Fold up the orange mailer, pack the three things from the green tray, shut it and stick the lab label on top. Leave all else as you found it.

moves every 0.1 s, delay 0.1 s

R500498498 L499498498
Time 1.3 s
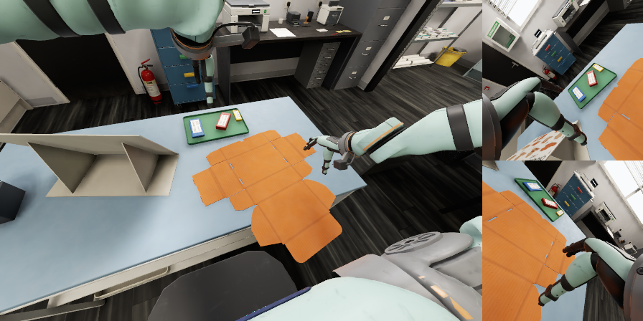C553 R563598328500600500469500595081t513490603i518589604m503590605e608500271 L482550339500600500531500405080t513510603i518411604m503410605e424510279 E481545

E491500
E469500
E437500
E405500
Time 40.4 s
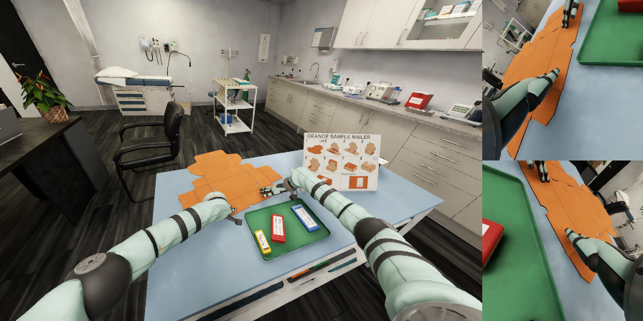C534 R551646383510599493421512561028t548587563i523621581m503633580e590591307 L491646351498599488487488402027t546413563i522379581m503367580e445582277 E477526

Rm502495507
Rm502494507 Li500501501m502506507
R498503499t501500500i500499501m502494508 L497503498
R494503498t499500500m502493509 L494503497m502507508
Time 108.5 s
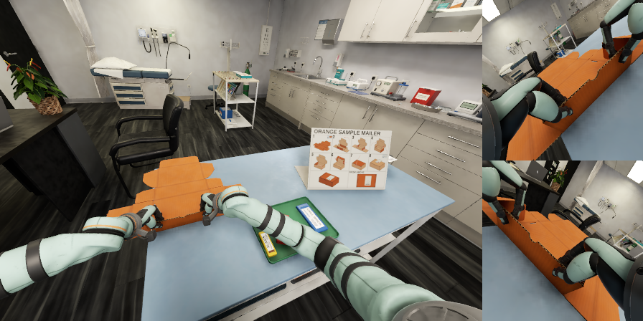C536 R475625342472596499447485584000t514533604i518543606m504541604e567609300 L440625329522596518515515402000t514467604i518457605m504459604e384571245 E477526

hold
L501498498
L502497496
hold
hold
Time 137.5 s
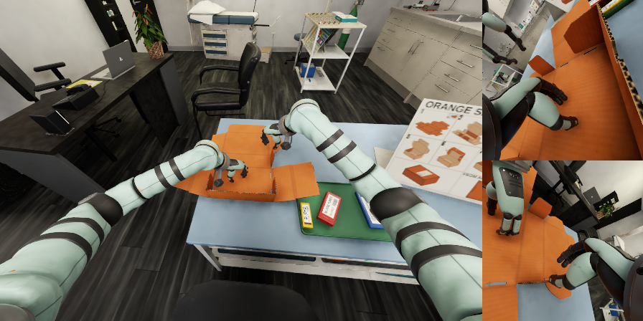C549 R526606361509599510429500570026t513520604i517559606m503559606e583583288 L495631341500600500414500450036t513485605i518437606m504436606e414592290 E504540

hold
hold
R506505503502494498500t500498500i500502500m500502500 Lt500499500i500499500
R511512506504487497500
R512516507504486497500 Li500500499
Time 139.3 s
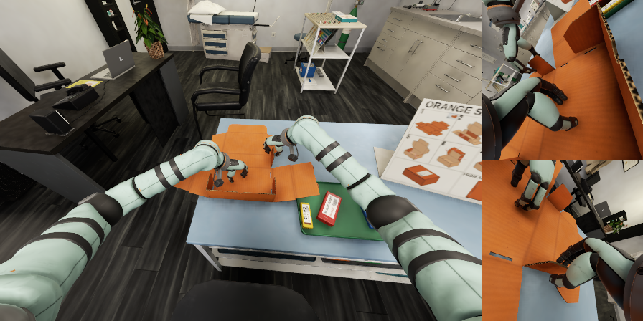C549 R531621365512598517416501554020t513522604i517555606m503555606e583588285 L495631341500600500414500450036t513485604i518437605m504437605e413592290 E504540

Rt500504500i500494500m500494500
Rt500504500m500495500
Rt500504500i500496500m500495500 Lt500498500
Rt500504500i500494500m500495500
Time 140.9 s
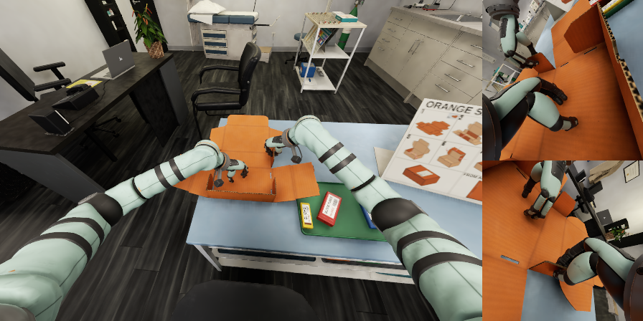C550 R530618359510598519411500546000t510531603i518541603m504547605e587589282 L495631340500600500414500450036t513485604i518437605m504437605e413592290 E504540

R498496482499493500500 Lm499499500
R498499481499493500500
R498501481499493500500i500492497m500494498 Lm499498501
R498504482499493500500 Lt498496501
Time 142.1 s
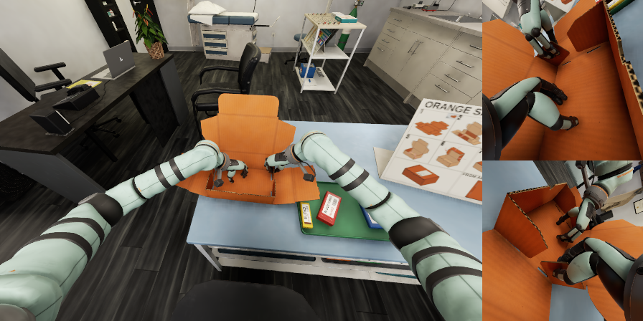C549 R528622343505598521403500522000t512532604i518542604m504543604e594594276 L495631341501600500414501450037t513485605i518436606m503436605e413592290 E504540

R500503501
Lt497496500i499500500
Rt505516494i499489495m500497499
R500505499t506527486i498482489m500493496
R500507497t507533481i497478486m500490495 Lm501499500
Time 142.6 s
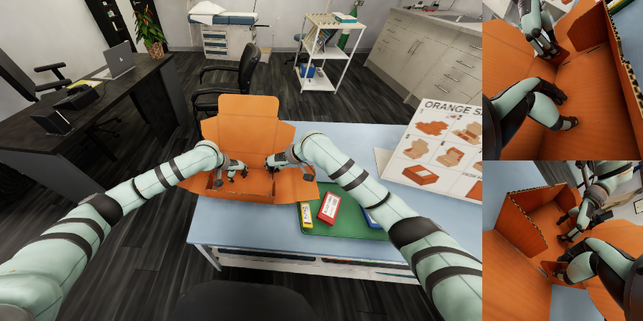C549 R528623342505598521403500522000t513532604i520541604m504543604e594594276 L495631341501600500414501450036t513485605i517436606m503436605e413592291 E504540

R499507495t507533480i496478485 Li500501500
R499507496i497477485
R500506498t508533480
hold
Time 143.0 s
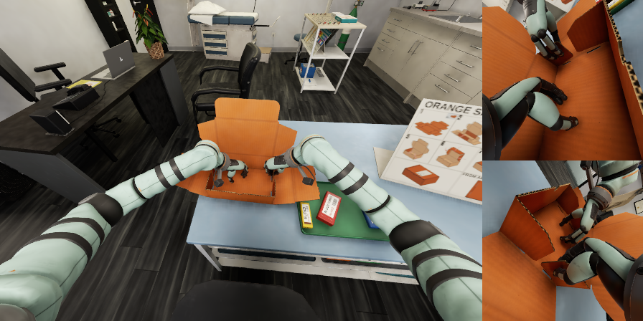C549 R528624341505598521402500522000t512533603i517541604m502543604e594595274 L495631341500600500414500450036t513485605i518436605m504436605e414592291 E504540

hold
hold
L498493501t496496499
L496478501500499500500
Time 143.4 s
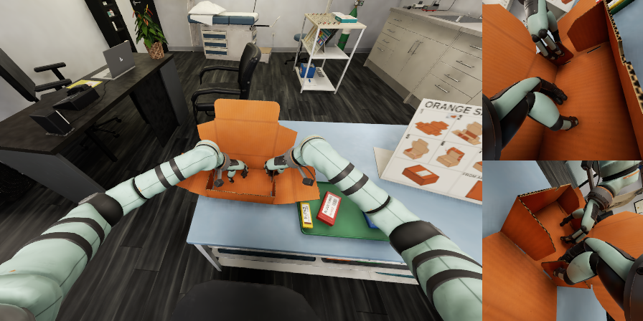C549 R528624340505598521402500522000t512533603i517541604m502542604e594595274 L495630341500600500414500449034t511483604i518436606m504436605e413592291 E504540

L487465500497497497500t500501500m500501500
L475461498494494496500t502503501
L466464497492492494500t503503501
Ri498476484m502492496 L460467497491491493500
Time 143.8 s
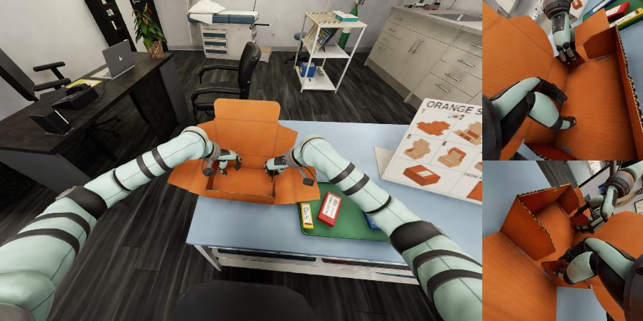C550 R528624340505598521402500522000t512533603i517541604m502542604e594595273 L485615340506600493418501442035t512484605i517437606m504436605e403583290 E504540

L458469498490490493500
L457471499489490492500
L453479501489490491500e472488480
L450488504490490491500e475494477
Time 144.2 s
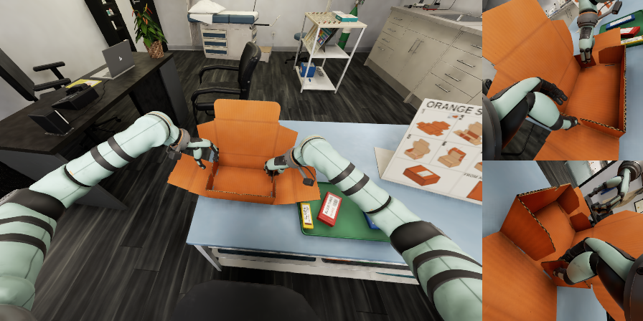C550 R528624340505598521402500522000t513533603i517541604m505543604e594595273 L466603339520596480428501431035t513485605i517437606m504436605e389576282 E504540

L448493506491490491500
L449495507492490491500
L455497505492491492500
L463498503493493493500
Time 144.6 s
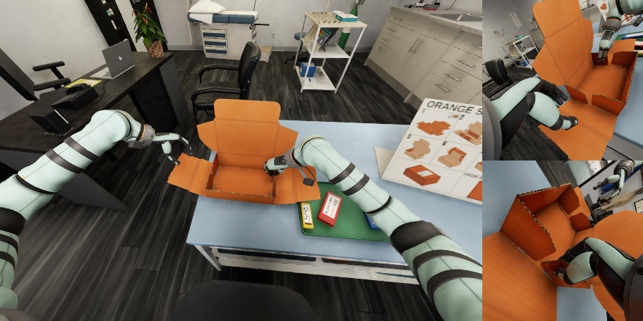C550 R528624340505598521402500522000t513533603i517541604m505543604e595595273 L445601342537589473439501421035t513485605i517437606m504436605e380573272 E504540

L472501499496495495500
L477506495498497497500
L472511491499498496500
L466515489499497495500
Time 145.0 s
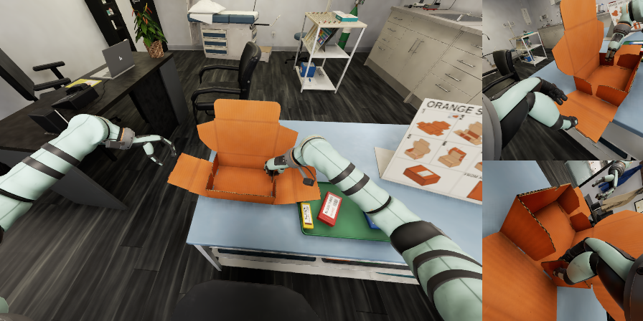C550 R528624340505598521402500522000t513533603i517541604m505543604e595595273 L432604340545584471444502417035t513485605i517437606m504436605e376573265 E504540

L472519490499497496500
Rt508532481i498475483 L482523492499498497500
L493527495
L502528498
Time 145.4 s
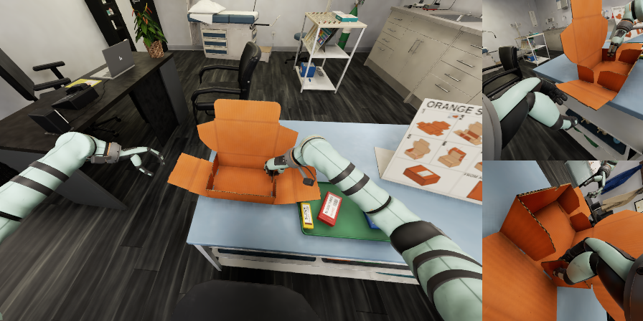C550 R528624340505598521402500522000t513533603i517541604m505543604e595595273 L423614337551582472447504415035t513485605i517437606m504436605e376578259 E504540

L505524499
L505517499
L508509499
L513501498
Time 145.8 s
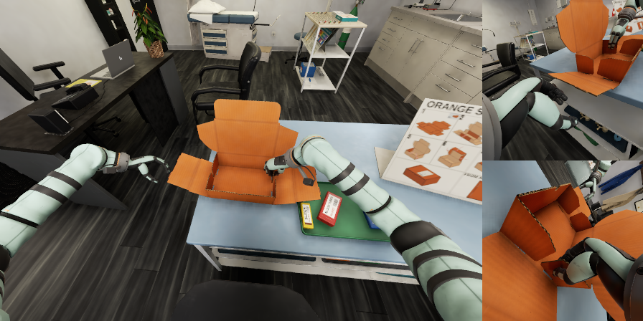C550 R528624340505598521402500522000t513533603i517541604m505542604e595595273 L426623337550582472447504415035t513485605i517437606m504436605e378583259 E504540

L516493497502502501500
L518487498504505501500
L519480499508509501500
L520475499511513502500i500499500
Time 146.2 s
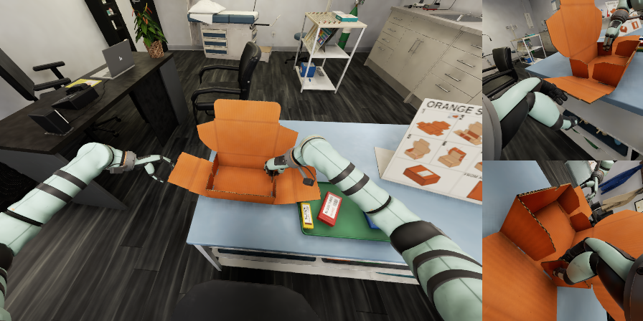C550 R528624340505598521402500522000t513533603i517541604m505542604e595595273 L433618337547584474440508420035t513485605i517437606m504436605e378583260 E504540

L521475500514516502500
L524477500517517501500
L527480500518517501500
L529483501519517501500i501500500
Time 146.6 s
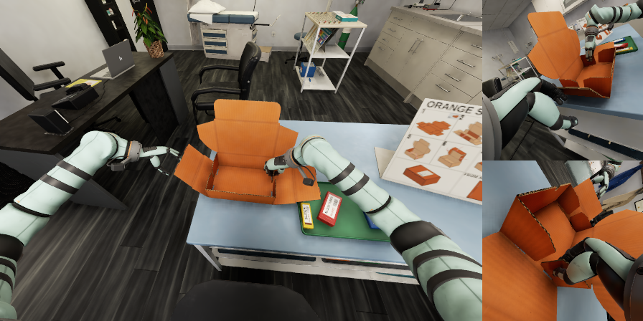C550 R528624340505598521402500522000t513533603i517541604m505542604e595595273 L443609337539591485422524442036t513485605i517436606m504436605e381583265 E504540

L530487501518516501500
L530490500516514501500
L529493499514512502500
Ri498475482m499493497 L526496498512509503500
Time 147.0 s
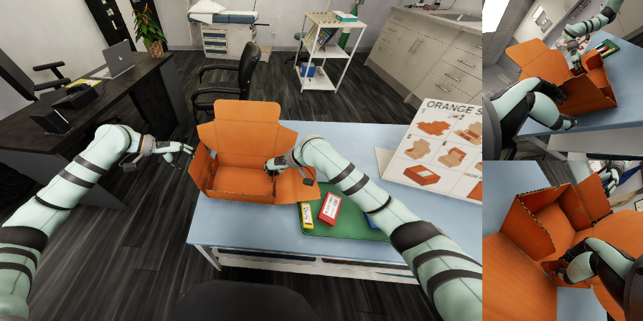C550 R528624340505598521402500522000t513533603i517541604m505542604e595595273 L455605338535594500411533467035t513485605i518437605m504436605e386587270 E504540

L523497497510507504500
L520498497508506504500
L519500497508506504500i500499500
L519503497508506505500
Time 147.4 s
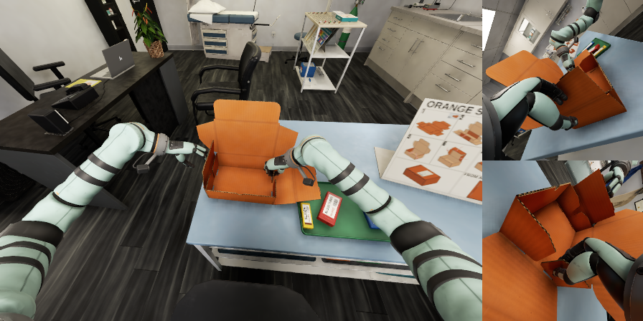C550 R528624340505598521402500522000t513533603i517541604m505543604e595595273 L464604337530595510407531481035t513485605i518437605m504437605e390589273 E504540

L518505498508507505500
L517508498507508505500e514508508
L514512499506508504500i500498500
L511514500504507502500i500497500
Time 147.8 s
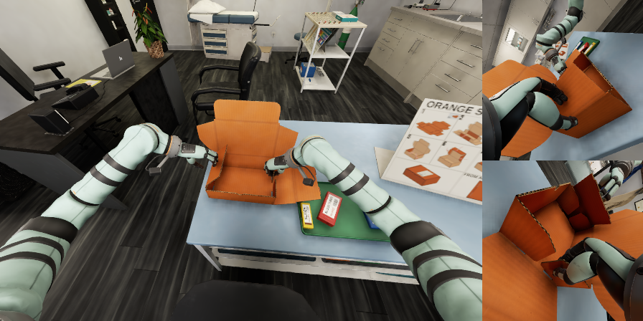C550 R528624340505598521402500522000t513533603i517541604m505543604e595595273 L471608337525595517404526496035t513485605i518438605m504437605e395592276 E504540

L506514501503505500500
L501513502503503499500
L500512502502502501500i500498501
L500511502501502504500
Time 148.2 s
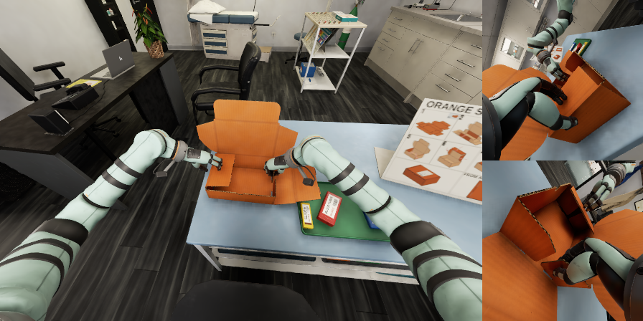C550 R528624340505598521402500522000t513533603i517541604m505543604e595595273 L473614338526595519404526503036t513485605i518435605m504437605e398595276 E504540

L500508502501501508500
L501507501501500511500
Ri498474481 L500504500501499508500
Li499502500
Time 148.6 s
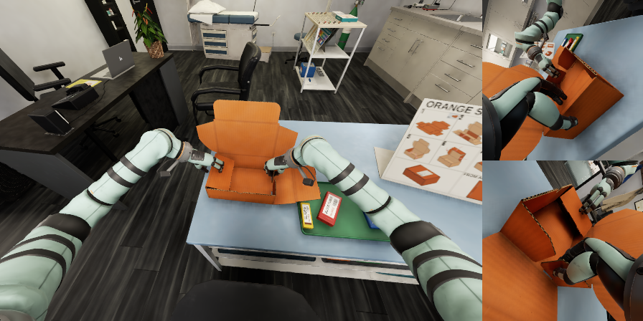C550 R528624340505598521402500522000t513533603i517541604m505543604e594595273 L472616339516597521401515504036t513485605i518434606m504437605e398593279 E504540

hold
L499501500499500501500
Li500502500
Li500503499m499499501
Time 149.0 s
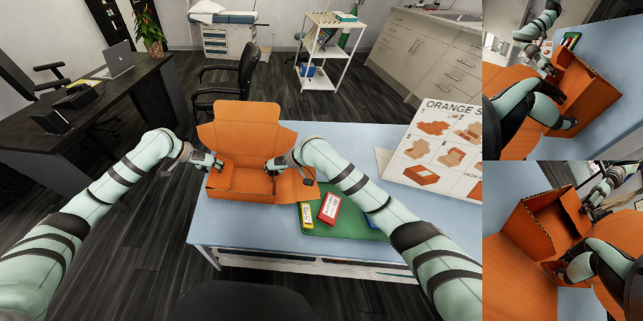C550 R528624340505598521402500522000t513532603i517541604m505543604e594595273 L473616339515597520401515504036t513485605i517435606m504437605e398593279 E504540

L499502500500500502500
L500504500500499506500
L501506499500499510500i501502500
L501508499500499509500m501501500
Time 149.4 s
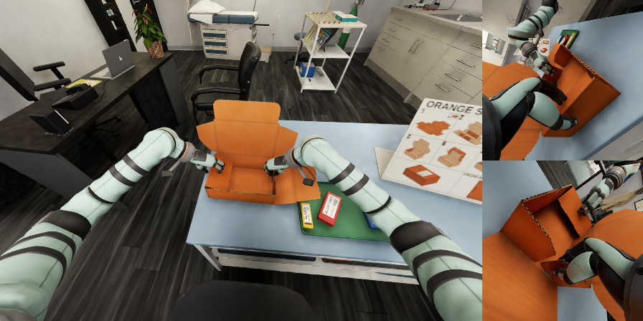C550 R528624340505598521402500522000t513532603i517541604m505543604e594595273 L473618338507598521400507504036t513485605i517437605m503436606e399591281 E504540

L500511499500499507500i501501500
Rm499494497 L499513499499500505500
L497513500498501502500m500501499
L496514501497501501500
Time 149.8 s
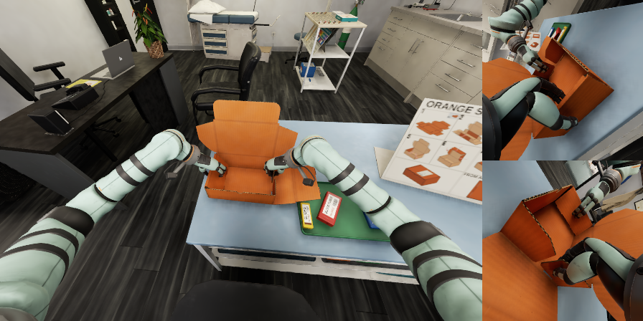C550 R528624340505598521402500522000t513532603i517541604m504543604e594595273 L472623338501598520400500504036t513485605i518437605m504436606e400592281 E504540

Rm500495498 L496514501496501500500
L497512500496502500500
L497509500i500501501
L498505500499500501500
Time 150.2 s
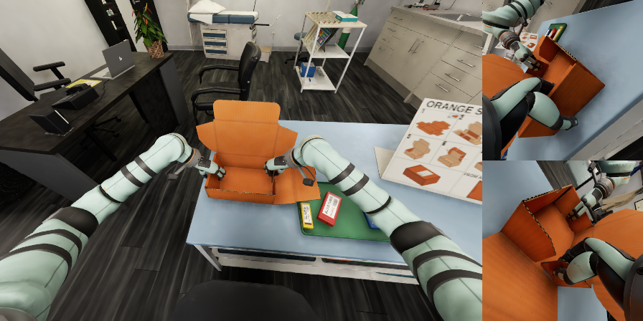C550 R528624340505598521402500522000t513533603i517541604m503543604e594595273 L471628338502599515400501506036t513485605i518436605m503435605e401593281 E504540

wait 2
Lt500496499m500500501
Lt500494499i500502499
Lt500495500
Lt500496500
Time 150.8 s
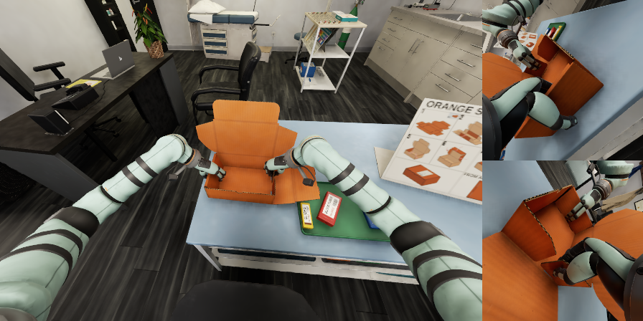C550 R528624340505598521402500522000t513533603i517541604m503543604e594595273 L471629338501599514400500506034t513481604i518435606m503434606e401593281 E504540

Ri498473480m500495498 Li500501500m500501499
Lt500497500i499500500
Lt500497500
Lt500497500m500501500
Lt500497500m500501500
Li501500500m500501500
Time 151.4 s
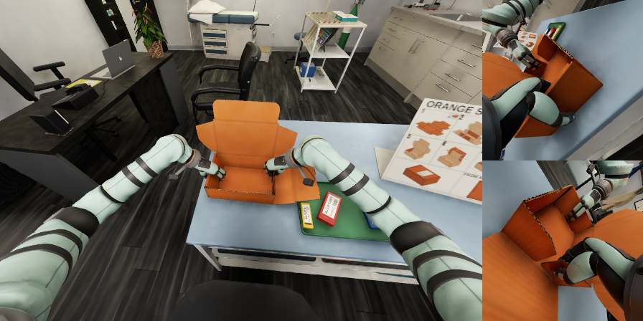C550 R528624340505598521402500522000t513533603i517541604m503543605e594595273 L471629338501599514400500506029t513475604i517434605m503433605e401593281 E504540

Lt500498500m500501500
Lt500498500
Lt500498500
Lt500497500m500501500
hold
Lt500497500
Lt500496499i499504500m500503500
Lt502482492i499514497m500508498
Rt508531482m501496499 Lt504470483i499524494m500513496
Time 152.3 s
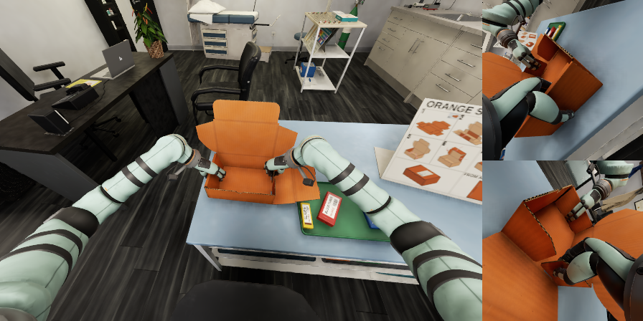C550 R528624340505598521402500522000t513533603i517541604m503543605e594595273 L471629338501599514400500506024t513471604i518434605m503434605e401593281 E504540

Lt505467480i499526492m501515495
Lm501514496
Rm500495497 L501501500t504469481
L501503500t503476486i500516495m500507499
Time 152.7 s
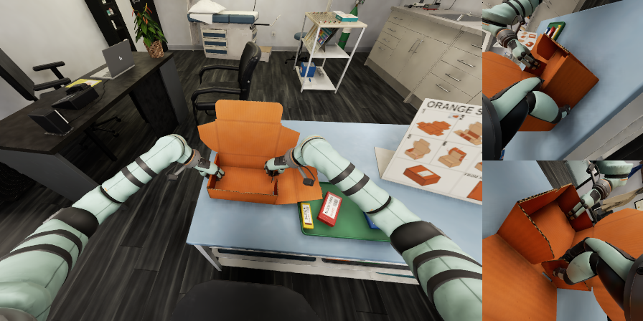C550 R528624340505598521403500522000t513532603i517541604m503542605e595595273 L471630338501599514400500506004t514461600i517445603m504443602e402593281 E504540

L501502499t503476486m500507499
Ri498473479m501497499 Li500517494m500507498
Lt503475485m500508498
hold
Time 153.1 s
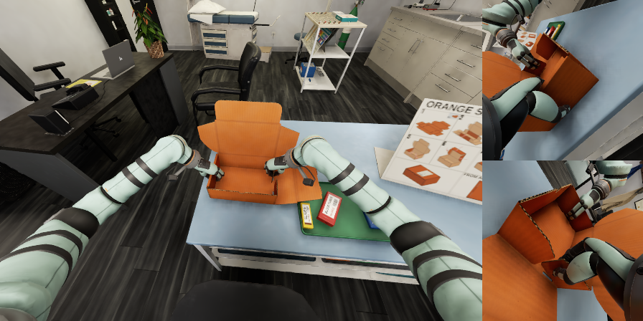C550 R528625340505598521403500522000t513532603i517541604m504543605e594595273 L471630339501599514400500506003t513461601i516445603m504444603e401593281 E504540

Rt505525489i498478486m500497499
Rt502509497i499492496m500499499
Rt500499500i500501500m500501500
Ri500501500m500502500 Lm500508497
Rt501499500i501502500m500502500
Rt501498500i500502500m500503500
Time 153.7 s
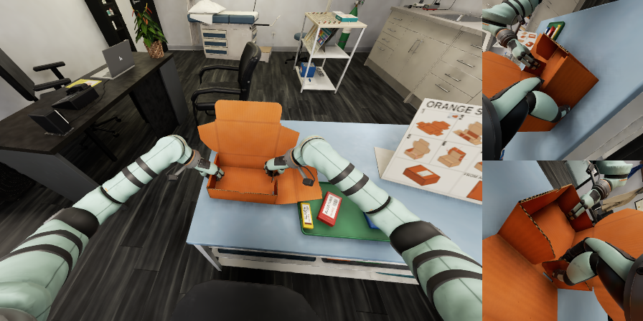C550 R528625340505598520403500522001t512530604i517544604m504544605e594595273 L471630339501599514400500506003t513461601i516445603m503444603e402593281 E504540

Rt501495500i500506500m500507500
Rt500488500i500514501m500514500
Rt500485500i500518501m500515500 Lt503476485m501509496
Rt500490500m500513500
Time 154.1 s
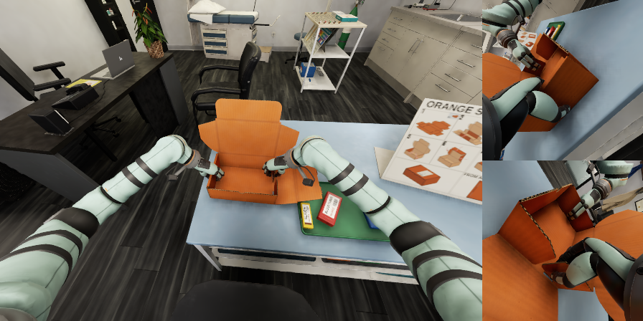C550 R528625340505598520403500522023t513520604i517556605m504556605e594595273 L471630339501599514400500506003t513461601i516445603m503444603e401593281 E504540

hold
hold
hold
hold
R500497499 Lt502476486i501517494
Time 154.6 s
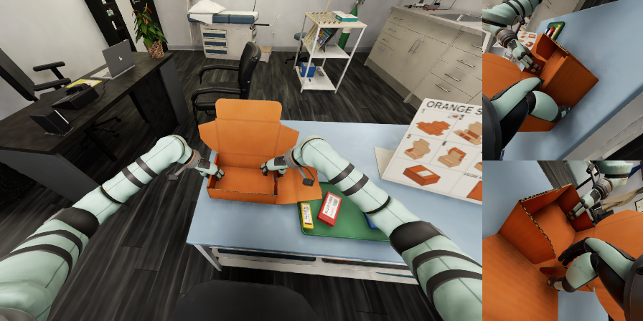C550 R528625340505598520403500522035t513515604i517563605m504563605e594595273 L471630339501599514400500506003t513461601i516445603m504444603e401593281 E504540

R500490499
R501483500
R501477500i501500500e501491506
R502474498499502501500e502490506
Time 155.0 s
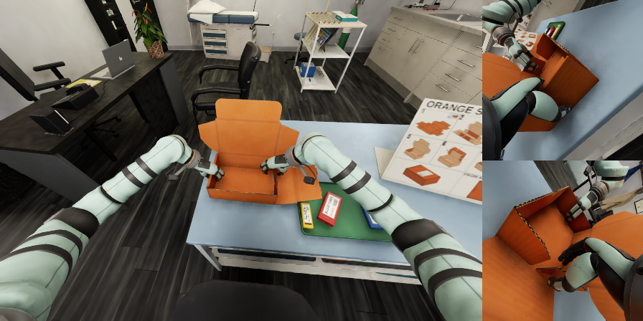C550 R528620340505598521403500522035t513515604i517563605m504563605e595592274 L471630339501599514400500506003t513461601i518446604m504444603e401593281 E504540

R510476496495508503500 Lm500510496
R519481494491515505500
R523484492489519506500
R525486491488520507500
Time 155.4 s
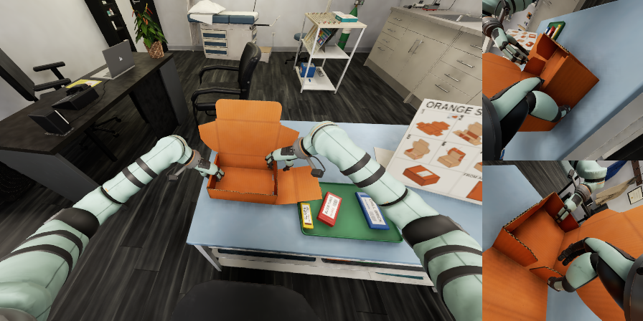C550 R534611338502599511407498538035t513515604i518563605m504564605e602588273 L471630339501599514400500506003t513461601i518446604m504444603e402593281 E504540

R526486492488521507500
R526486492488520507500
R522488492489518506500
R519491493490515505500
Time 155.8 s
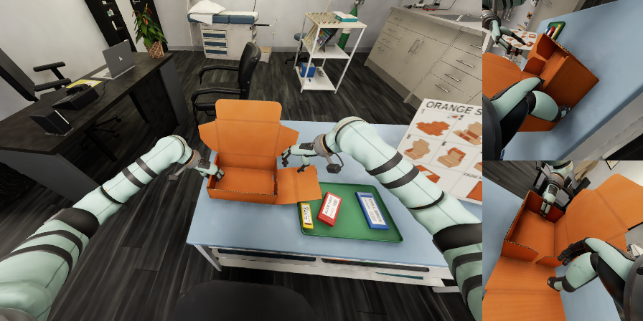C550 R545605334492599494424498565035t513515604i518563605m504564605e611583267 L471630339501599514400500506003t513461601i518446604m504444603e401593281 E504540

R520496492493512506500 Lt502477487i499516494m500510495
R522501490495510508500e513506478
R531504487494512512500e516509468
R539507483492516515500e519507458
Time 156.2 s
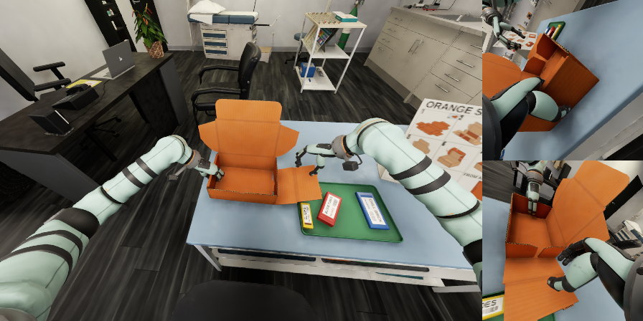C550 R554604329479597486438498578035t513515604i518563605m504564605e618583257 L471630339501599514400500506003t513461602i518446604m504445603e401593281 E504540

R542508481492517516500e518505454
R541508481492517516500e514505455
R534513484493515513500
R524518488495511510500
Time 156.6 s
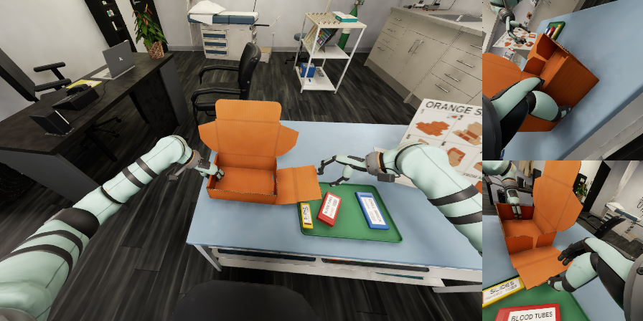C549 R571608322452586484461496592035t513515604i518563605m504564605e624586238 L471630339501599514400500506003t513461602i518446604m504445603e401593281 E504540

R510525494497505506500
R500529498
R496525500
R496518500 Lm500510494
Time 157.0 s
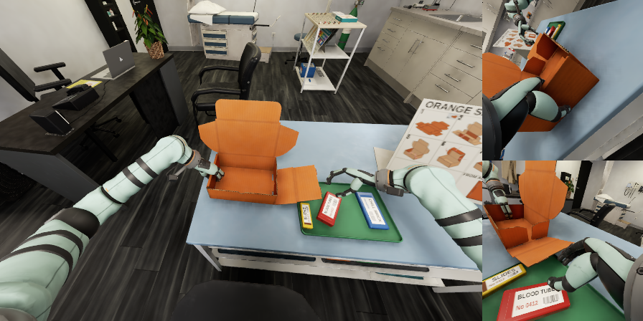C549 R575619319444582484468496595035t513515604i518563605m504564605e621592233 L471630339501599514400500506003t513461602i518446604m504445603e401593281 E504540

R492510500
R487502501
R484494502501499499500
R483487502503496498500
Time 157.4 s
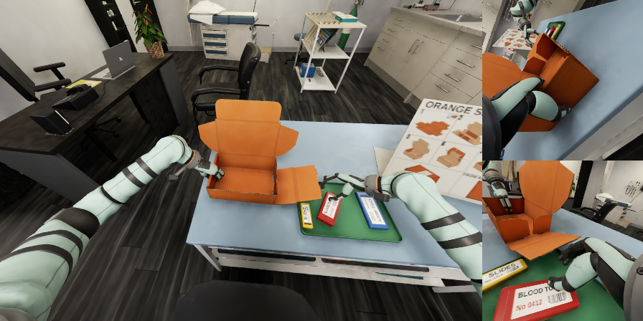C549 R570623320445582484468496595035t513515604i518563605m504564605e620594235 L471630339501599514400500506003t513461602i518446604m504445602e401593281 E504540

R483480502507492497500
R482474504510488496500
R480474505513484495500
R477477506516483494500i499501500e492503520
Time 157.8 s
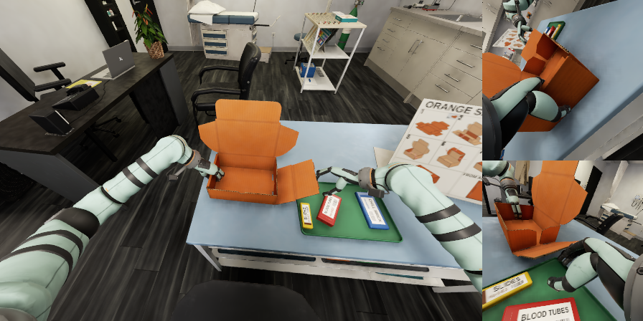C549 R563614322452587487454487588035t513515604i518563605m504564605e620592241 L471630339501599514400500506003t513461602i518446604m504445602e401593281 E504540

R474480507517483494500e488507520
R473483507518483495500
R472486507518484495500 Lt501478488m500511495
R471490508516485495500
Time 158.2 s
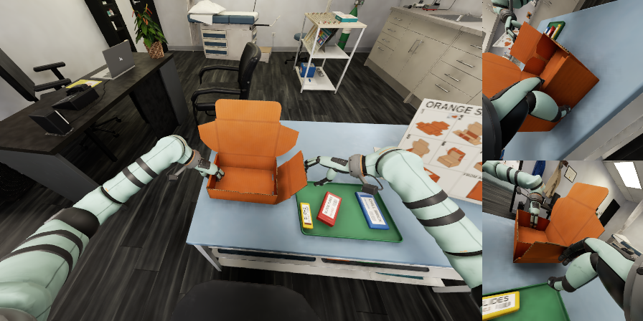C549 R552607325462592500431472567036t513515604i517564605m504564605e614595249 L471630339501599514400500506003t513461602i518446604m504445602e401593281 E504540

R472493507513487495500
R474495504511490495500i501501501
R477497502509493494500
R480499502508494494500
